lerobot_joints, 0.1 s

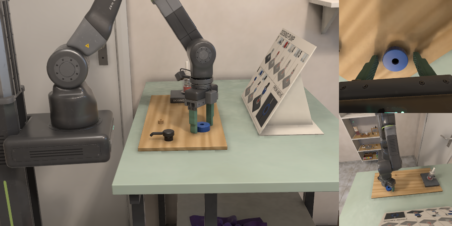R joints -3 40 108 0 32 46, 451 -49 26, 0 0 -100, 69 73 0, 72. Torso joints 492. Camera 279 -1280 475, 6 95 -31, 100 -7 -3
{"j1.pos": -2.5, "j2.pos": 40.3, "j3.pos": 107.9, "j4.pos": -0.3, "j5.pos": 31.9, "j6.pos": 46.2, "grip.pos": 66, "t1.pos": 491.6}

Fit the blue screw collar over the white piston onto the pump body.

{"j1.pos": -2.5, "j2.pos": 40.3, "j3.pos": 107.9, "j4.pos": -0.3, "j5.pos": 31.9, "j6.pos": 46.2, "grip.pos": 40, "t1.pos": 491.6}
